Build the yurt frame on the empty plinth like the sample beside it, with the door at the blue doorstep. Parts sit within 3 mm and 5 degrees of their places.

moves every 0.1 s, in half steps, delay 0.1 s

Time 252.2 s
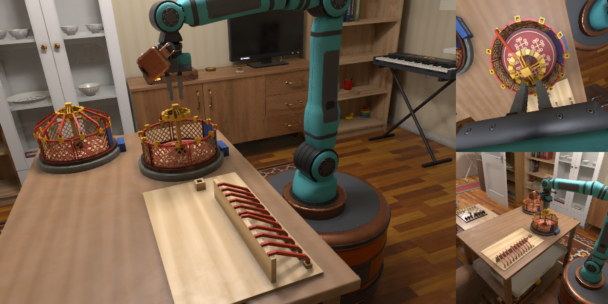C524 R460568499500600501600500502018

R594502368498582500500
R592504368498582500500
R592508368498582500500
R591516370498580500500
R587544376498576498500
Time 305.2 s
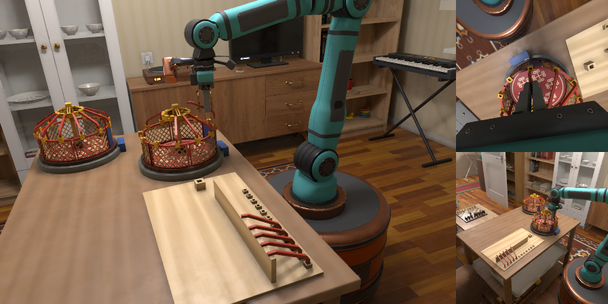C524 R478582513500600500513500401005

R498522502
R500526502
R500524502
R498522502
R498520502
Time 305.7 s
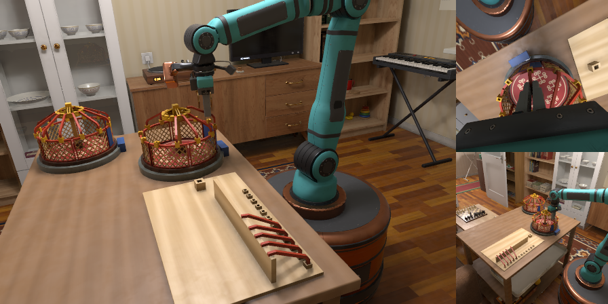C524 R478586513500600502511502401005

R498520504
R500514504
hold
hold
hold
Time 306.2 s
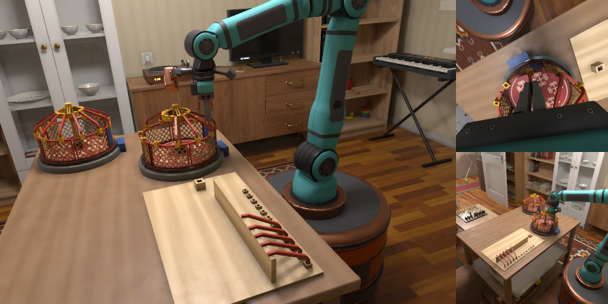C524 R478589513500600502511502401005

R498500502500500500513
hold
hold
hold
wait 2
R500484504
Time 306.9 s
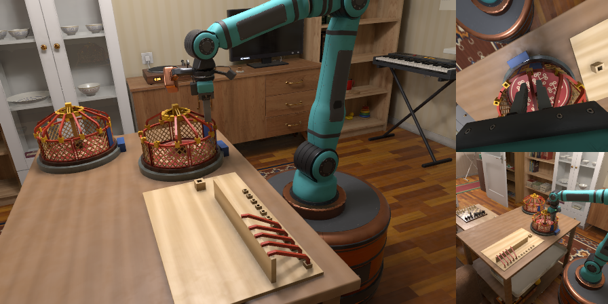C524 R478589513500600502511502401018

R500464504
R500446502
R500442496
R508458474
R518480449
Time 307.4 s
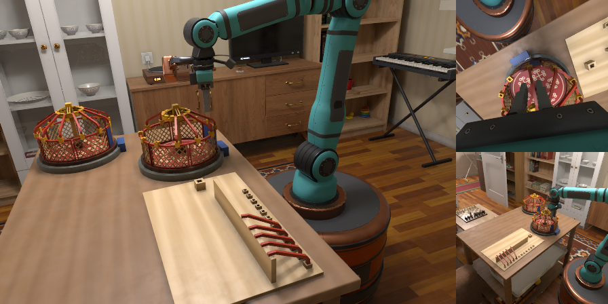C524 R479579512500600502511502401018

R531496408498498500500
R541500377
R548502355
R551502345498498498500
R551502343
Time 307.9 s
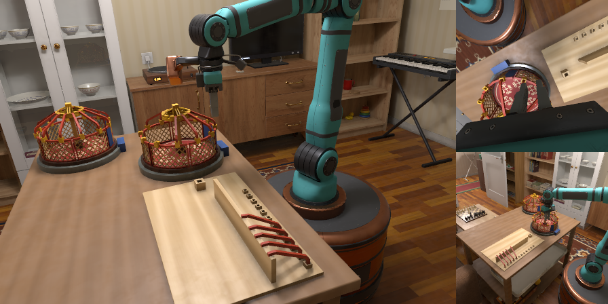C524 R488578484500600502512502401018

R551502343
R553500343496498500500
R553502343
R553502343
R551502341498498498500
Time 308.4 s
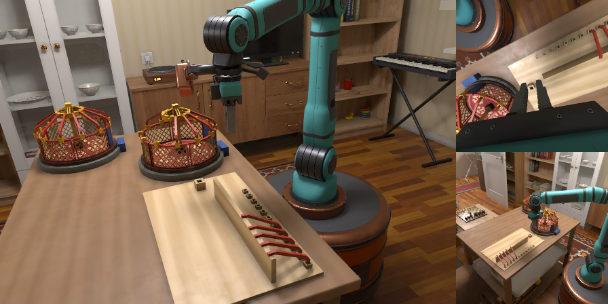C524 R500578449500600502513502401018

R551504341
R551514343496498500500
R548542355496498500500
R543572369
R534606394
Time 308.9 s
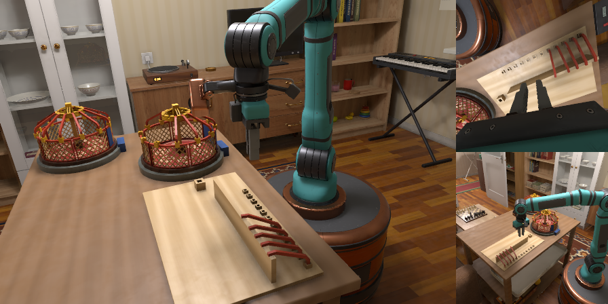C524 R511584415499600501515501401018

R526624422
R515606457
R505572482
R500534498
R500514502
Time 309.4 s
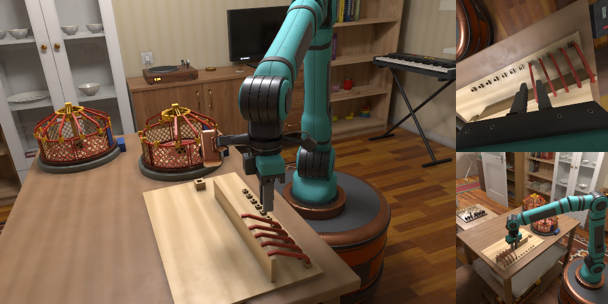C524 R515604404500600501515501401018

hold
hold
hold
R498510500500496500500
R498518500500492500500
R498530500
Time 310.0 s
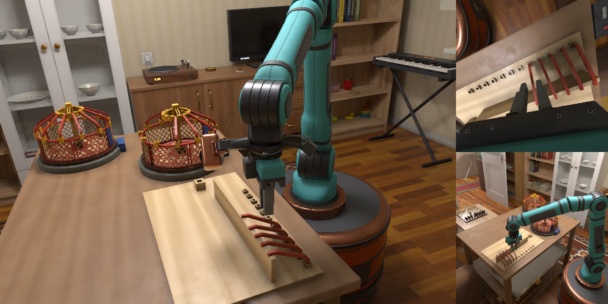C524 R515606404500600500517500401018

R498534500
R498536502
R500534502
R500526504
R500518502
